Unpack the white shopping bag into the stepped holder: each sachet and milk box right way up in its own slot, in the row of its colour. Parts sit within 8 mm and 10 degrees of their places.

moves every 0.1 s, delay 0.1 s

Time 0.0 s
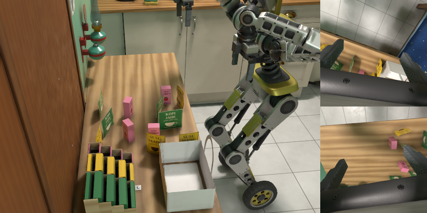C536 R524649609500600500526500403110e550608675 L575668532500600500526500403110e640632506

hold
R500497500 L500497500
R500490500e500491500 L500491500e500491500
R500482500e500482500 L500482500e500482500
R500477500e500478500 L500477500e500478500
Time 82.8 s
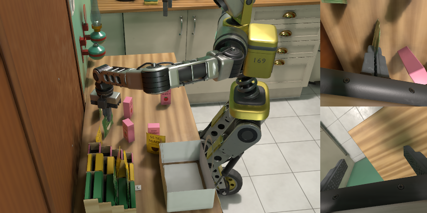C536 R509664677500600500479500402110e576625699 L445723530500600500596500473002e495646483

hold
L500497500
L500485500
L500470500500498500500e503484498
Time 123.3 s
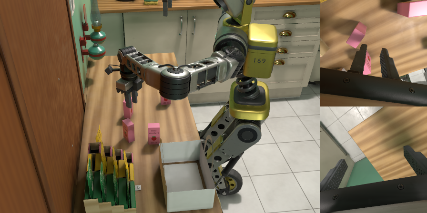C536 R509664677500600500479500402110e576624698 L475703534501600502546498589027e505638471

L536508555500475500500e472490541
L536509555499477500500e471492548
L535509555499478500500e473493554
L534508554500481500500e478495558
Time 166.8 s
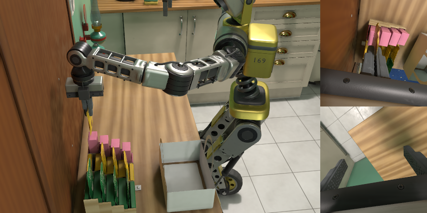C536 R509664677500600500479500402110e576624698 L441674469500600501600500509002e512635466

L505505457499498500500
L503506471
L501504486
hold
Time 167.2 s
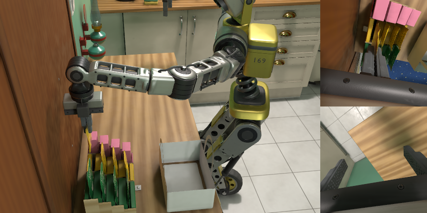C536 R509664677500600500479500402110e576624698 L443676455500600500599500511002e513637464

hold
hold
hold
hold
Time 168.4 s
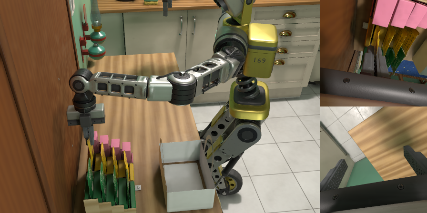C536 R509664677500600500479500402110e576624698 L443692457502599485599500511002e514641463

L500508502504500501500
L501510500507500502500
L502514496508500502500
L503515495508500502500
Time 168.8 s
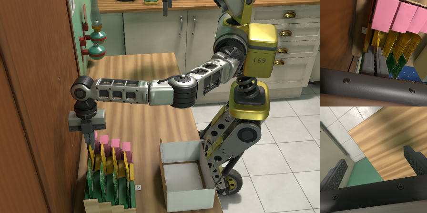C536 R509664677500600500479500402110e576624698 L443697457500600494599501511002e515644461

L502513496506500502500
L501507498503500501500
L500502499501500501500
hold
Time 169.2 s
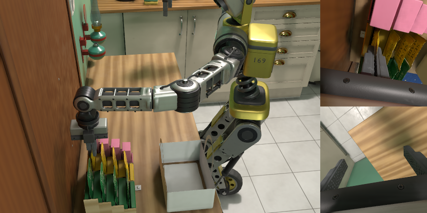C536 R509664677500600500479500402110e576624698 L444700456498600500599502511002e517645460

hold
L500500500500500500519
hold
hold
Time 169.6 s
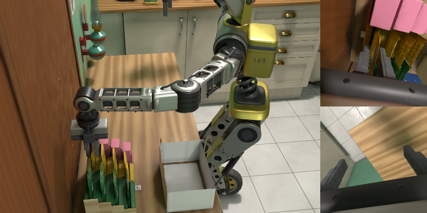C536 R509664677500600500479500402110e576624698 L444700456498600500599502511021e517645460

hold
hold
hold
hold
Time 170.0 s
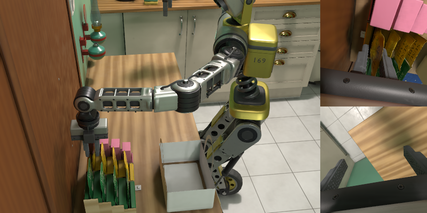C536 R509664677500600500479500402110e576624698 L444700456498600500599502511021e517645460

hold
hold
L500486500
L500470500
L500453501
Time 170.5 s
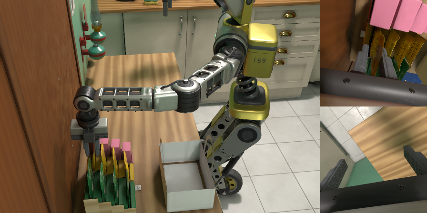C536 R509664677500600500479500402110e576624698 L444696456498600500599502511021e517644460

L504444502e499481504
L522454508e516488491
L539471515
L541486514
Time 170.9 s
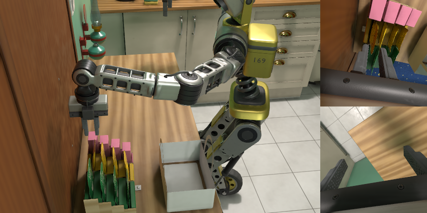C536 R509664678500600500479500402110e576624699 L450676458497600500599503511021e523640456

L533494512
L519498508
L507501503
hold
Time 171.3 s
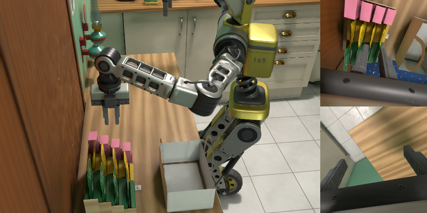C536 R509664677500600500479500402110e576624699 L462673463497600499599503511021e530643453

L500501500
hold
hold
L500500500
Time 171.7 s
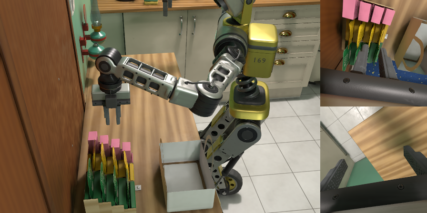C536 R509664677500600500479500402110e576624699 L462673463498600500599502511021e530643453

hold
hold
hold
hold
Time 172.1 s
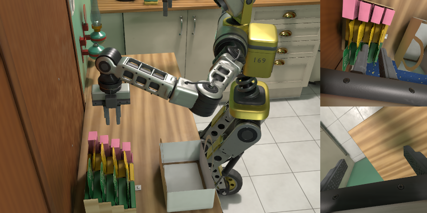C536 R509664677500600500479500402110e576624699 L462673463498600500599502511021e530643453

hold
hold
hold
hold
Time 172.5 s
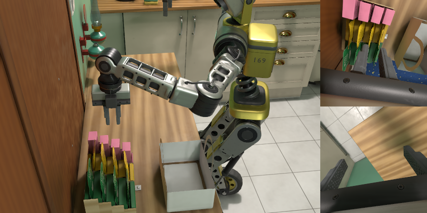C536 R509664677500600500479500402110e576624699 L462673463498600500599502511021e530643453

done
